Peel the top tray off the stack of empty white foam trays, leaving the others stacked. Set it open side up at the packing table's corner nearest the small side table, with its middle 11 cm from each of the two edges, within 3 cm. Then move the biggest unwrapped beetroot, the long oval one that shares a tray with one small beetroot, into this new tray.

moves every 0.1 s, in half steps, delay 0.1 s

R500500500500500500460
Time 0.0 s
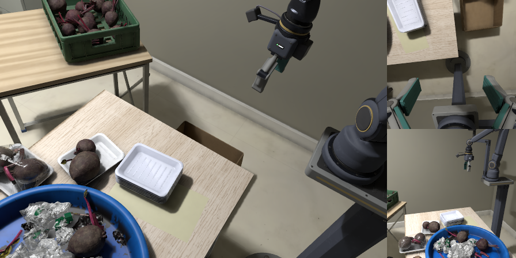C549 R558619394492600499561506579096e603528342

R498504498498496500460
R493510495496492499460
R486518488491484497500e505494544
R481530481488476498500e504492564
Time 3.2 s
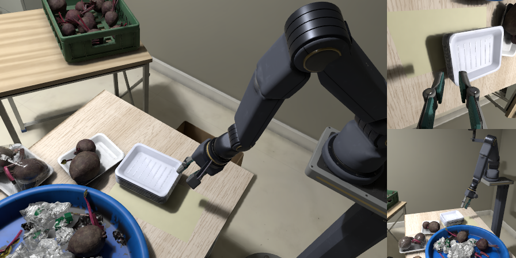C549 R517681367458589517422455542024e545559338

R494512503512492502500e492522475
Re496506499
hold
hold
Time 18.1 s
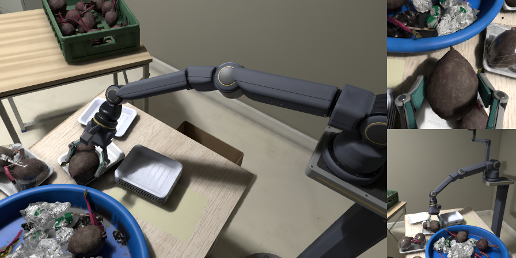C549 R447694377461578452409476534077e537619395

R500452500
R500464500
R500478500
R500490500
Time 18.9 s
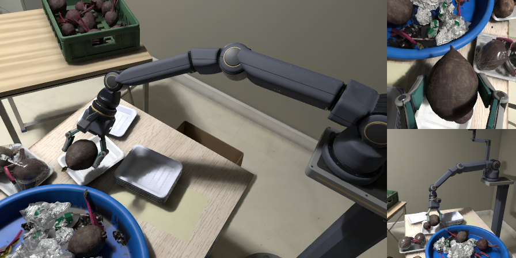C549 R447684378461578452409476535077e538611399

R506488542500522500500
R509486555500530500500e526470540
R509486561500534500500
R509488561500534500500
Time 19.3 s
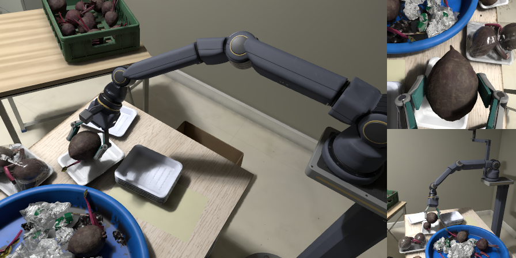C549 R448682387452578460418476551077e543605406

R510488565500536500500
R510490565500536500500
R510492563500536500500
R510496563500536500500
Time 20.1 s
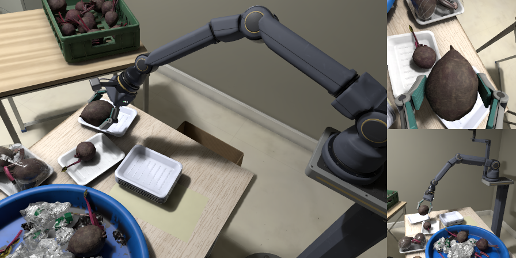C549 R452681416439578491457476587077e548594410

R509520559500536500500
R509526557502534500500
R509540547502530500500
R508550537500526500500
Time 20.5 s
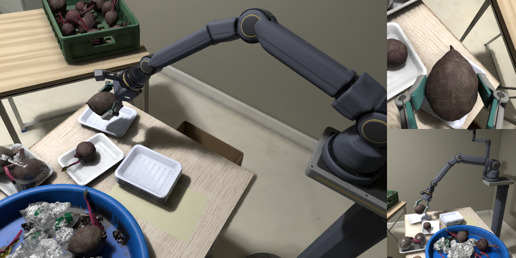C549 R454686429438578508481476595077e545596407

R503548522500516500500
R501540508
R502528502
R502518500
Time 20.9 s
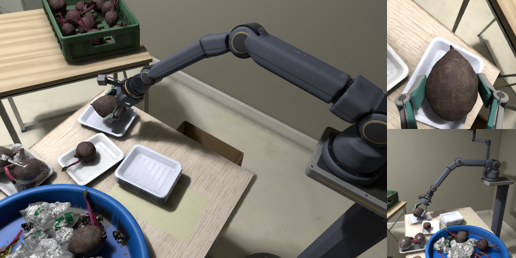C549 R455696433439578514490476597077e543604406

R500508500
R500502498
hold
hold
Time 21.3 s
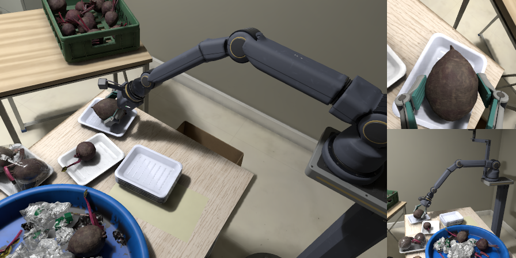C549 R455698433439578514490476597077e543605405

R500500500500500500518
hold
hold
hold
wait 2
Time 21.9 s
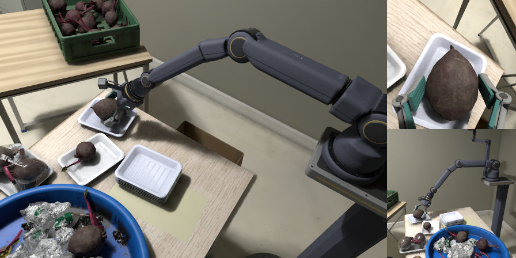C549 R455698433439578514490476597089e543605405

hold
hold
R502500500
R506492499
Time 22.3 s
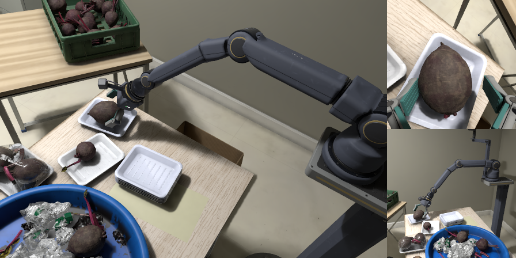C549 R455698433439578514490476597095e543605405

R514480498
R527464494
R537446492
R543428489
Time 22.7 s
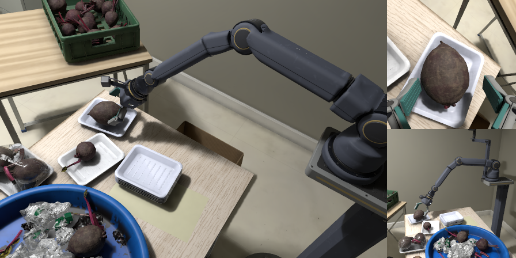C549 R460692432439578514490475596095e546593407

R545416489
R539418490
R531428493
R519450495
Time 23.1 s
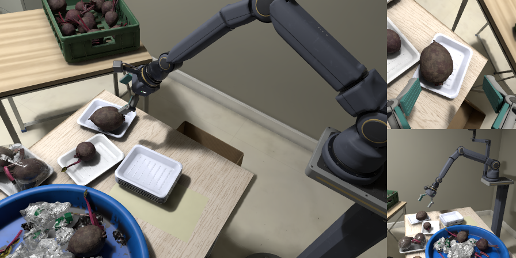C549 R469675430439578514490475596095e553574407

R512470498
R504486499
hold
R500500500
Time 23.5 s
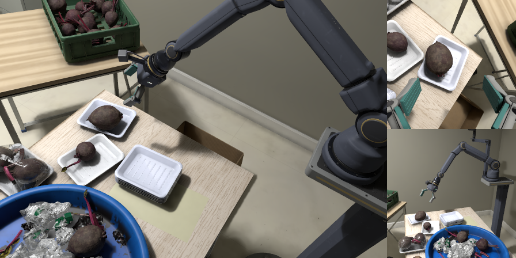C549 R471669429439578514490476597095e555571407

hold
hold
hold
hold
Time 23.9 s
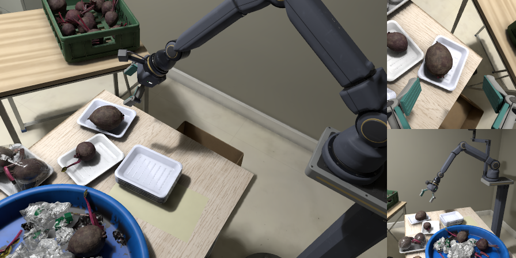C549 R471669429439578514490476597095e555571407

hold
hold
hold
hold
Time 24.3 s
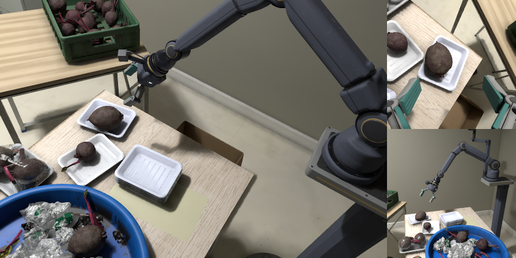C549 R471669429439578514490476597095e555571407

hold
hold
hold
hold
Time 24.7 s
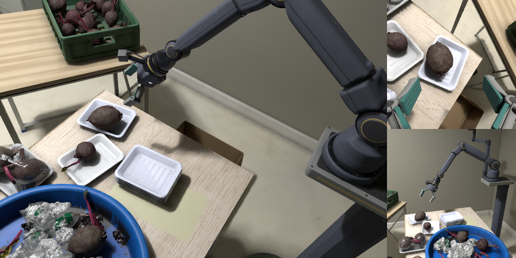C549 R471669429439578514490476597095e555571407

hold
hold
hold
hold
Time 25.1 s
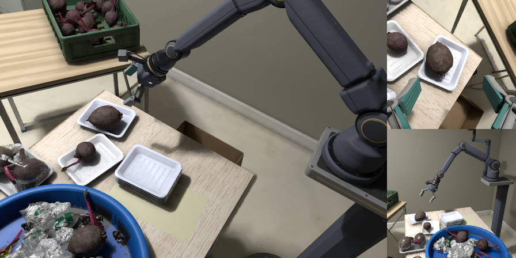C549 R471669429439578514490476597095e555571407

done
